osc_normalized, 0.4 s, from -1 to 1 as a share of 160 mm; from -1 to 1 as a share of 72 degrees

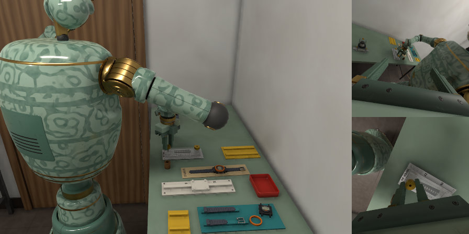R 311 -256 853, 0 1 -100, 95 -31 0, 25. L 350 212 1220, -12 -95 -30, -92 -1 39, 110. Base. Camera -622 -736 1499, 82 38 -43, 43 -90 0

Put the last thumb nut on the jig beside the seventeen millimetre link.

[0.000, -0.005, -0.016, 0.000, 0.000, 0.000, 0.67, 0.000, 0.000, 0.000, 0.000, 0.000, 0.000, -1.00, 0.000, 0.000, 0.000]
